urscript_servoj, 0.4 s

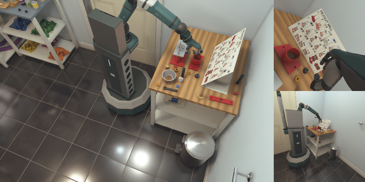R joints 85 17 100 24 -19, 112 -583 948, -20 -7 -98, 35 -94 0, 22, tips 17 21 106, 17 73 108, 6 44 75. Torso joints 486. Base. Camera -890 -845 2125, 40 32 -86, 55 -83 -6
servoj([1.4872, 0.2988, 1.7444, 0.4244, -0.3398])
rq_move(197)
set_thumb([0.017, 0.021, 0.106])
set_index([0.017, 0.073, 0.108])
set_middle([0.006, 0.044, 0.075])
set_torso([0.486])
set_base([0.000, 0.000, 0.0000])

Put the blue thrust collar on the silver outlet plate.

set_thumb([0.017, 0.021, 0.107])
set_base([-0.109, -0.004, 0.0762])
